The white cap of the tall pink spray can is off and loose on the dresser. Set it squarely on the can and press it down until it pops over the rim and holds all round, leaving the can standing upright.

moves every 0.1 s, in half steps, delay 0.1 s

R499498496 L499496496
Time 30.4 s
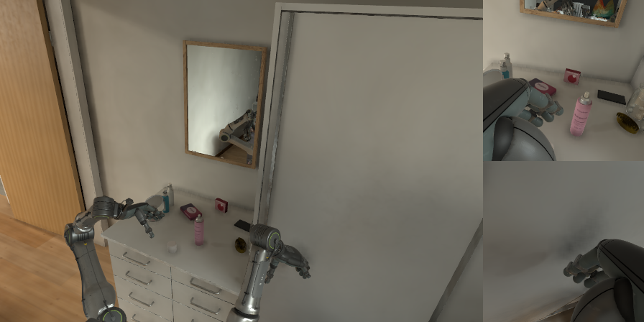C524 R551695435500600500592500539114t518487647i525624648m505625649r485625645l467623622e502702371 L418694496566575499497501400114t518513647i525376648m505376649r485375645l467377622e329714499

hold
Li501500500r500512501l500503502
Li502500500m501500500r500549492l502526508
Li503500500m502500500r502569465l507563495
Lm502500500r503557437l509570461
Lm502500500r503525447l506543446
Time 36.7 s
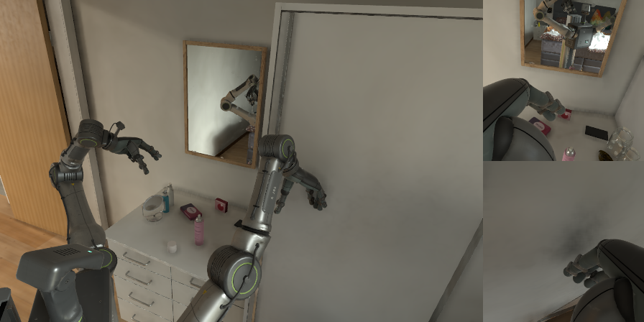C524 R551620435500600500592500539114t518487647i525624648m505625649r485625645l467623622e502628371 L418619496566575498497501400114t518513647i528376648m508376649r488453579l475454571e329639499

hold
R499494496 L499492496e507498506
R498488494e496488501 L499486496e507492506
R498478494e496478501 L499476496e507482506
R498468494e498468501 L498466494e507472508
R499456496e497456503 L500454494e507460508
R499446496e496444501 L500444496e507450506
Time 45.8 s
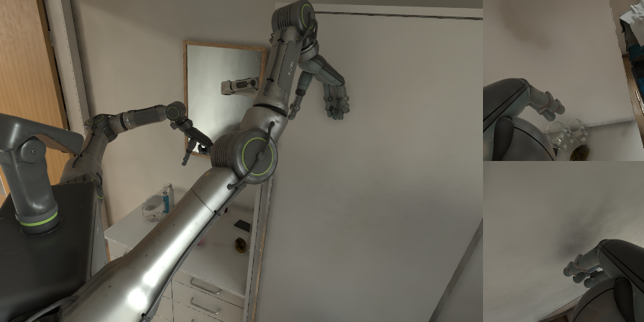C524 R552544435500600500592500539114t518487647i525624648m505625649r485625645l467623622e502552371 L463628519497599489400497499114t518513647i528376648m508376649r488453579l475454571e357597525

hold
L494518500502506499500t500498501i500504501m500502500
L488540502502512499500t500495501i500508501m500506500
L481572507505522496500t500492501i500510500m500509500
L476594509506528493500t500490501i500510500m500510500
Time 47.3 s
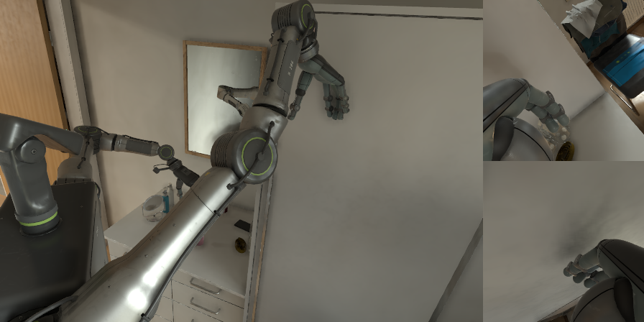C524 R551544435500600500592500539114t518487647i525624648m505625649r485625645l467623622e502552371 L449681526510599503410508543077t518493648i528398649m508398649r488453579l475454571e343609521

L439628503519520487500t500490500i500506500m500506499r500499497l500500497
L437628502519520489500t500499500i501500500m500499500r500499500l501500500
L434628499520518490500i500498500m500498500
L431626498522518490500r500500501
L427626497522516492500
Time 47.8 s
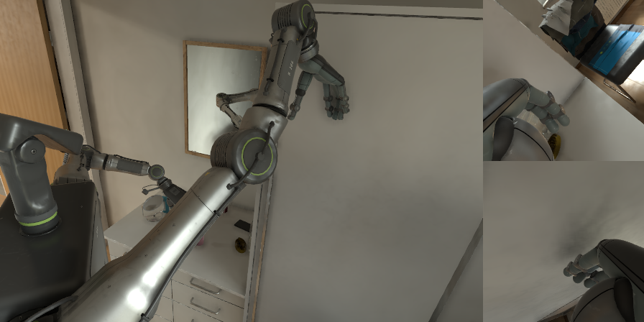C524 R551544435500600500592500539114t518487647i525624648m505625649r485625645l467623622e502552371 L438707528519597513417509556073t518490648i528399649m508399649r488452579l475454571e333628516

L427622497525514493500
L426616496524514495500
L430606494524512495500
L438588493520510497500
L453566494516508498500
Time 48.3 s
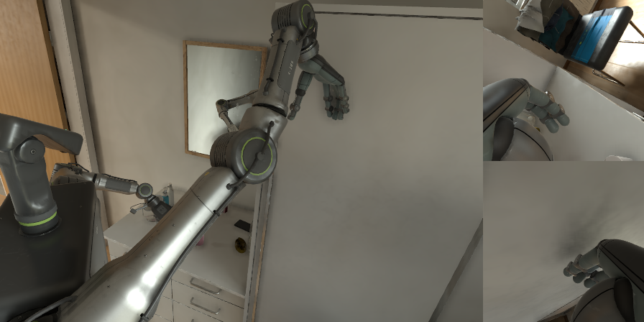C524 R551544435500600500592500539114t518487647i525624648m505625649r485625645l467623622e502552371 L425730528526593526424503565074t518490648i528398649m508399649r488452579l475454571e323645505

L468540495
hold
R498500494
hold
hold
hold
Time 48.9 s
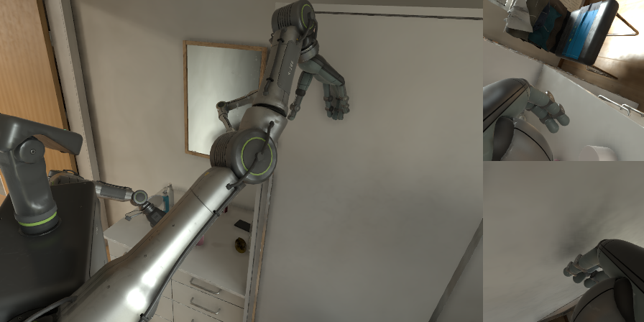C524 R552544435500600500592500539114t518487647i525624648m505625649r485625645l467623622e502552371 L420737528527591530426500567074t518490648i528398649m508399649r488452579l475454571e319651500

hold
L501498497
L502498499
hold
hold
hold
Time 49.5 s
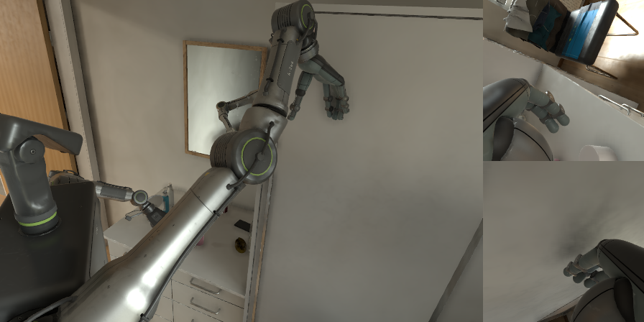C524 R551545435500600500592500539114t518487647i525624648m505625649r485625645l467623622e503553371 L420737528527591530426500567074t518490648i528398649m508399649r488452579l475454571e320651500

hold
L504516500
L512536504t500499500i500501500m500502500
L518560508t500500499i500499500m500500501
L520570514t500491500i500504500m500504500r500500499l500500499
L518570513t500499500i500501500m500501500r500501500l499500500
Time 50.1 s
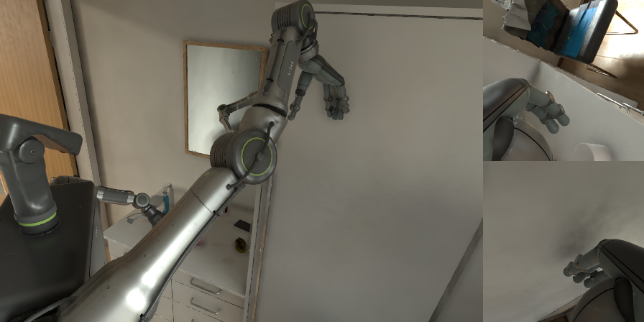C524 R551544435500600500592500539114t518487647i525624648m505625649r485625645l467623622e503553371 L422743530527591530426500567073t518490648i528398649m508399649r488452579l475454571e321658498

L515562512t500498500i500504500m500504500l500499500
L512548508t500497500i500505500m500505500r500500501l500500501
L508536505m500505500l501500500
L505522502t500499500i500501500m500501500
Lt500489499i500505500m500506499r500500498l500500498
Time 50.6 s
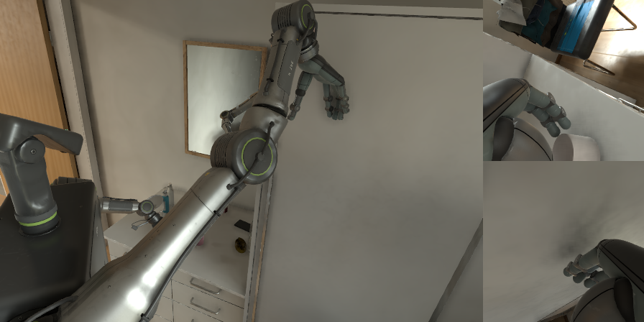C524 R551544435500600500592500539114t518487647i525624648m505625649r485625645l467623622e503553371 L425754532527591530426500567061t518484648i528405649m508406649r488452579l475453571e328671494

Lt499500500i500501500m500501500r500500499l500500499
Lt500497500i500503500m500503500
Lt501485497i499510498m500509498r500499498l500500499
Lt500497500i500504500m500503500r500500501l500500501
Lt500498500i500504500m500503500
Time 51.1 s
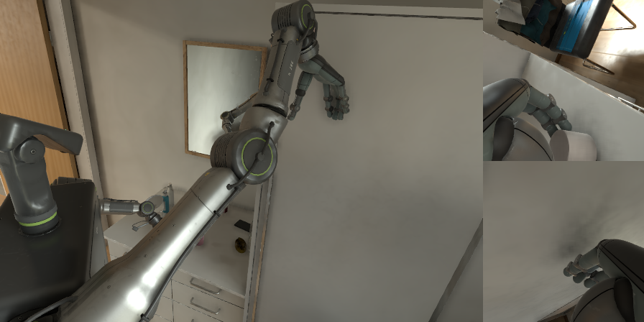C524 R551544435500600500592500539114t518487647i525624648m505625649r485625645l467623622e503553371 L425756532527591530426500567041t518472647i528413649m508414648r488452577l474453570e329673494

Lt500495500i500503500m500502500r500500501l501500501
Lt502476495i499511498m500511497r500499497l501500497
Lt503463487i498518495m499517494r500500496
Lt504463486i498521494m499518493l501500497
Lt504463486i498523494m499520493r500500497l501499497
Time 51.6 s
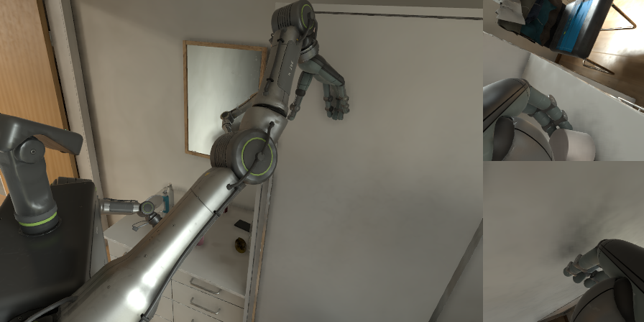C524 R551544435500600500592500539114t518487647i525624648m505625649r485625645l467623622e503553371 L425756532527591530426500567037t518469647i528414649m507416648r489452576l475453568e329673494

Lr500500497l501499497
Lr500500497l500500497
Lr500499497l500500497
Lt504463486i498520495m500517494r499499497
hold
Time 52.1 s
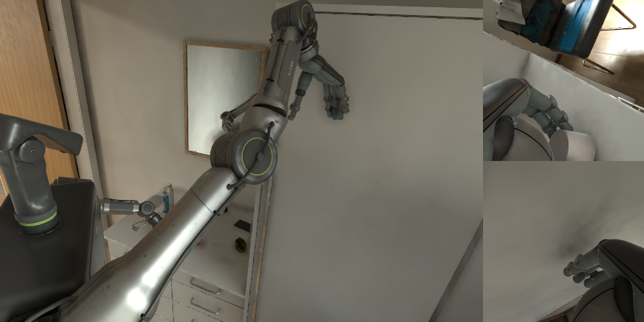C524 R551544435500600500592500539114t518487647i525624648m505625649r485625645l467623622e503553371 L425756532527591530426500567034t518469647i528416649m507418648r489452570l475453563e329673494

Lr500499497l500499498
L497494499
L497474499
L499446498i497520494r499498499l500499499
L499408498
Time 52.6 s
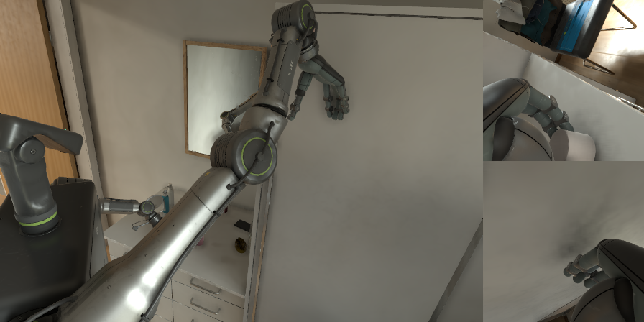C524 R551545435500600500592500539114t518487647i525624648m505625649r485625645l467623622e503553371 L425755532527591530426500567034t518469647i529416649m508418648r489451567l475452561e329673494

L501380497
L504360500500504500500
L509352501
L515348505500508500500
L522348509498510501500
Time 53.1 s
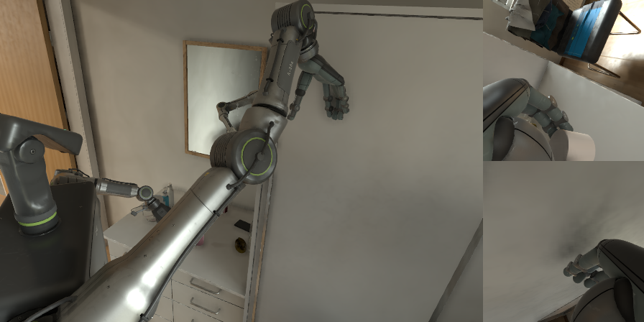C524 R551544435500600500592500539114t518487647i525624648m505625649r485625645l467623622e503553371 L426731533527591530426500568034t518469647i528416649m508418648r488449567l474451560e324651504

L539356520498514501500
L557370528497518499500
L574402539497518499500
L583434544497518499500
L588462546498514501500
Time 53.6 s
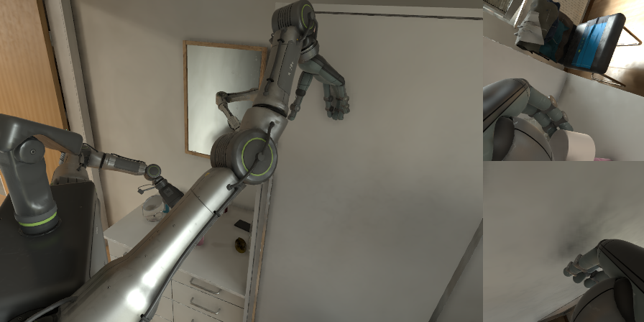C524 R552545435500600500592500539114t518487647i525624648m505625649r485625645l467623622e503553371 L435706538529592526433500575034t518469647i528416649m508418648r488449567l474451560e331625515

L595482550500512500500
L600494550500508500500
L591500545500506500500
L577502535
L551500522
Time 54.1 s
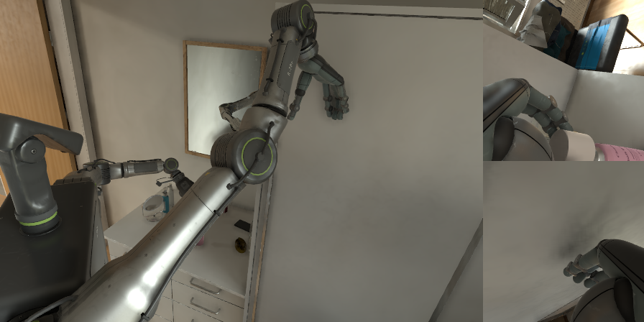C524 R551545435500600500592500539114t518487647i525624648m505625649r485625645l467623622e503553371 L453704548531592522439501579034t518469647i528416649m508418648r488449567l474451560e349647518

hold
Lt506463486
hold
hold
hold
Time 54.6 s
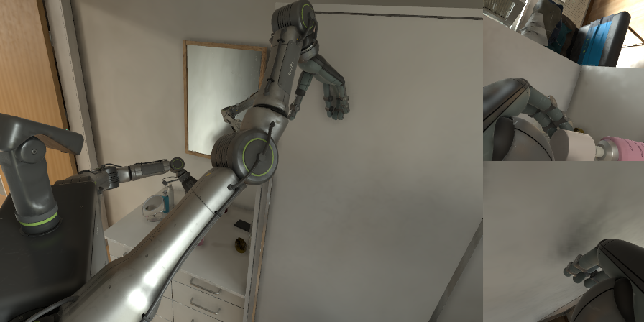C524 R551544435500600500592500539114t518487647i525624648m505625649r485625645l467623622e503553371 L458704550531592523439501579034t519469647i528416649m508418648r488449567l474451560e357652519

L499514496
L499530496503500501500
L498544494
L499544496
L499538496
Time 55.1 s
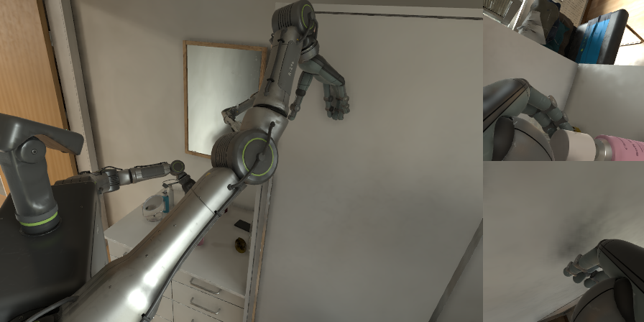C524 R552544435500600500592500539114t518487647i525624648m505625649r485625645l467623622e503553371 L458709550531592523439500580034t519469647i528416649m508418648r488449567l474451560e357655518

L497532497
L499526496
L499524496
L499522496t503462485
L499522496
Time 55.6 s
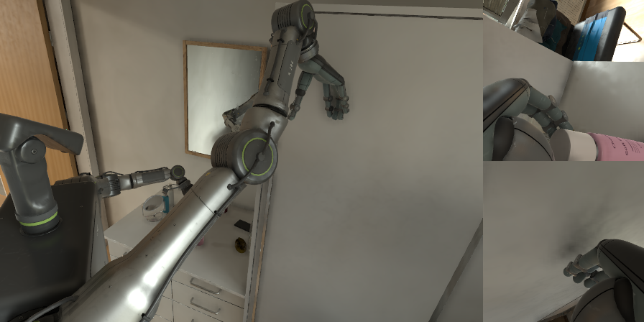C524 R551544435500600500592500539114t518487647i525624648m505625649r485625645l467623622e503553371 L458715550531592523439500579036t520470648i528415649m507417648r488449567l474451560e358660516

L497522497
L497522497
L497522499
hold
L498520501
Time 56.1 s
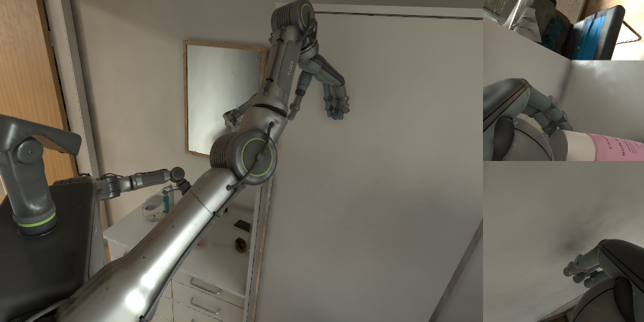C524 R551544434500600500592500539114t518487647i525624648m505625649r485625645l467623622e503553371 L458717549531592524439500579037t517471647i528416649m507417648r488449567l474451560e359662515

hold
hold
L496518501499500503500
hold
hold
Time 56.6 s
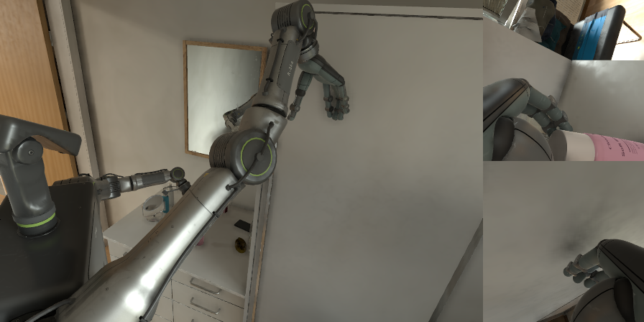C524 R551544434500600500592500539114t518487647i525624648m505625649r485625645l467623622e502552372 L458717549531592524439500579037t516471647i528416648m507417648r488449567l474451560e359662515

L498504501
L498490501
L498482501
L497476499
L499476496
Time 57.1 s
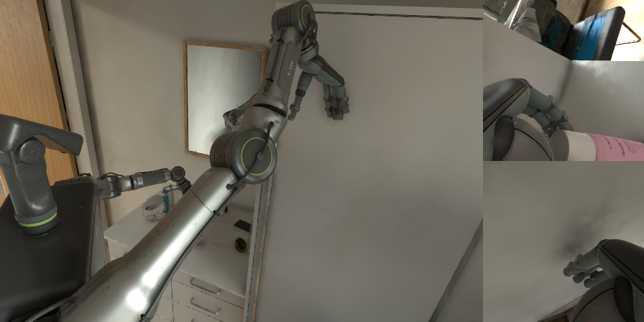C524 R552545435500600500592500539114t518487647i525624648m505625649r485625645l467623622e502552371 L458717550530593523439500579037t518471647i528416649m507417648r488449567l474451560e359662515

hold
Lt504460485i498520495
hold
hold
hold
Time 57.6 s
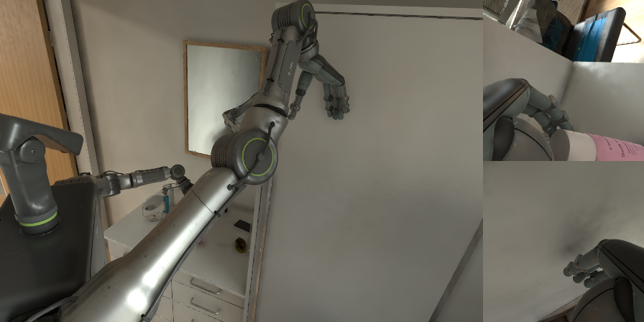C524 R552544435500600500592500539114t518487647i525624648m505625649r485625645l467623622e503553371 L458714550530592523439500579037t518471647i529416649m508417648r488449567l474451560e358660516

hold
hold
hold
L499502496498500501500
L499510498494500502500
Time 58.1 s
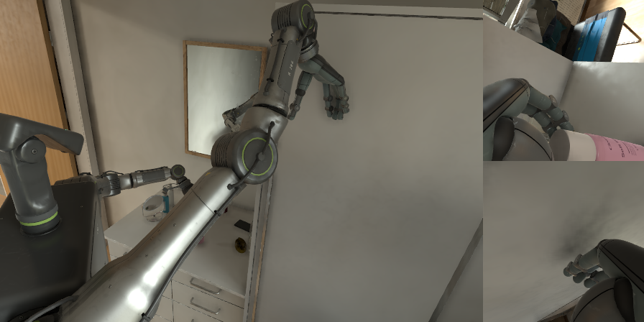C524 R551544435500600500592500539114t518487647i525624648m505625649r485625645l467623622e503553371 L458714550530593523439500579037t518471647i529416649m508417648r488449567l474451560e358660516

L500514500
L500514500t502469490i498515496m499514495
Lt501489498i499505499m500505499
Lt500501500i500499500m501500500
Lm501500500
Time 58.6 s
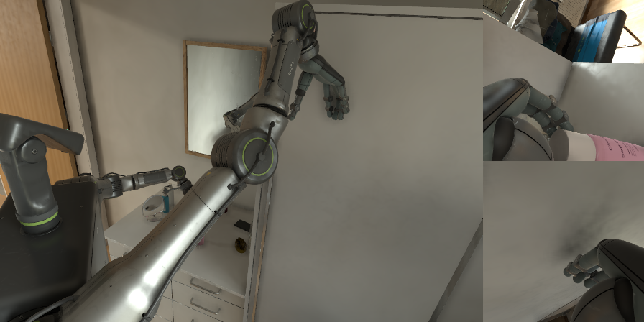C524 R552544435500600500592500539114t518487647i525624648m505625649r485625645l467623622e503553371 L458717550529593521439501579039t517472648i529415649m507416649r488449567l474451560e361662516

Lt501500500i500499500m500499500
Li500499500
Lt500502500i500497500m500497500
Lt500507500i500493500m500493500r500501502l500501502
Lt501508500m500492500r501504504l500501504
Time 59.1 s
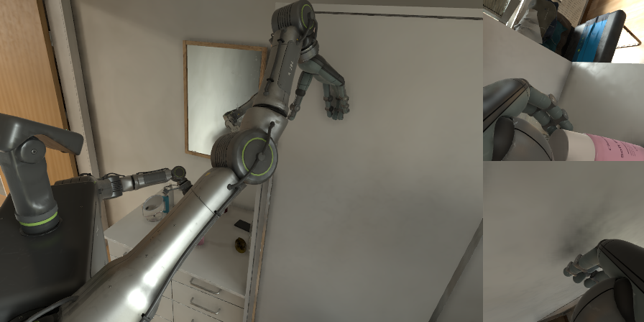C524 R552545435500600500592500539114t518487647i525624648m505625649r485625645l467623622e503553371 L458717550529593521439501579045t517475648i529412649m508413649r488449567l474451560e361662515

Lt501504500i499497500m500496500r500502507l501502507
L499492496t500501500m500499500r500501504l501501505
L495476493t500503500i499497500m500497500r500500503l500500502
L490452491t500507500i500493500m500493500r500500502l500500502
L482422487t500510500i500490500m500490500r500500502
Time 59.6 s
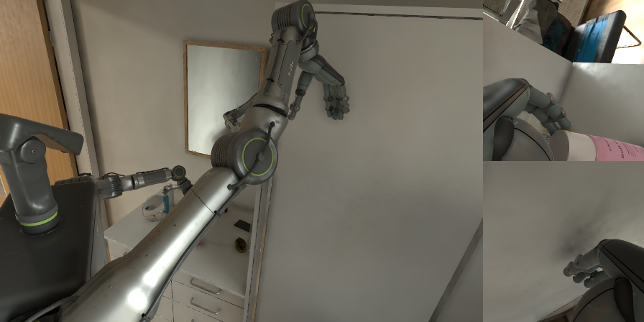C524 R552544435500600500592500539114t518487647i525624648m505625649r485625645l467623622e503553371 L458716550529593521439501579059t518482648i528405649m508405649r488452574l474453567e360661516

L479398482502500499500t500511500i500489500m500489500r500500502
L478384481503500497500t500509500r500500503l501500502
L477382479
L480392482502500495500r500500502
L484410485l500501501
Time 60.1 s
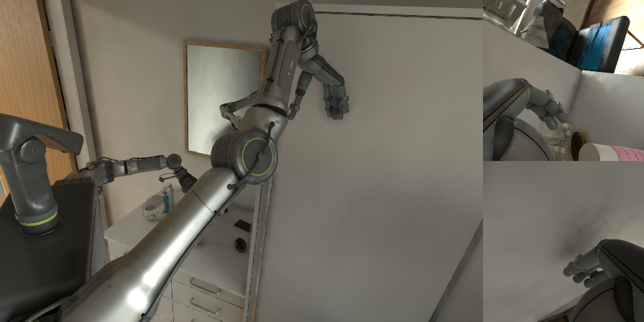C524 R551544435500600500592500539114t518487647i525624648m505625649r485625645l467623622e503553371 L454697547530593522439501579085t518496648i528393649m508393649r488452578l475453570e352645520

L489440489
hold
hold
hold
hold
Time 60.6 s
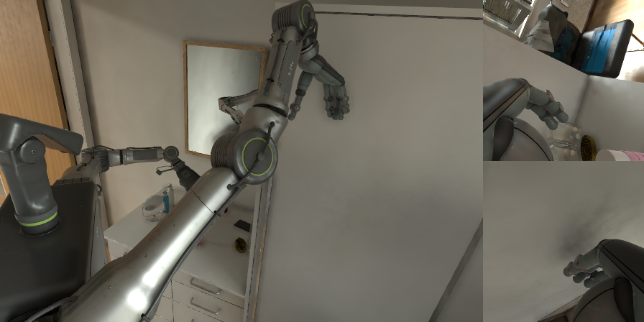C524 R552544435500600500592500539114t518487647i525624648m505625649r485625645l467623622e503553371 L453687546531592523439501579085t518496648i528393649m508393649r488452578l474454571e348632522

L497496497
hold
hold
hold
hold
hold
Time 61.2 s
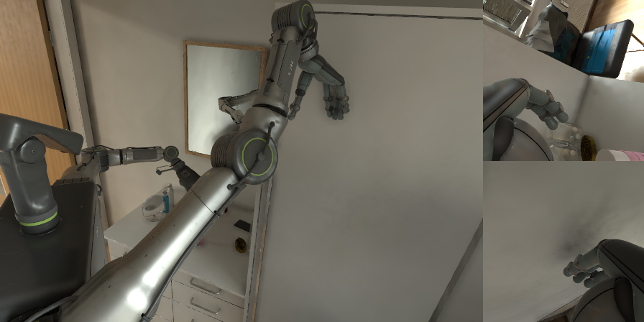C524 R551544435500600500592500539114t518487647i525624648m505625649r485625645l467623622e503553371 L453687546531592523439501579085t518496648i528393649m508393649r488452578l474454571e347632522

hold
hold
hold
hold
hold
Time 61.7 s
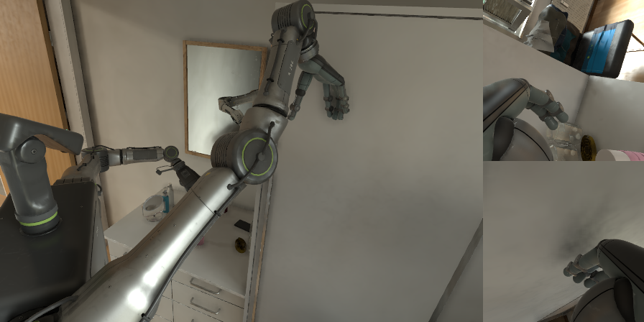C524 R551544435500600500592500539114t518487647i525624648m505625649r485625645l467623622e503553371 L453687546531592523439501579085t518496648i528393649m508393649r488452578l474454571e347632522

done
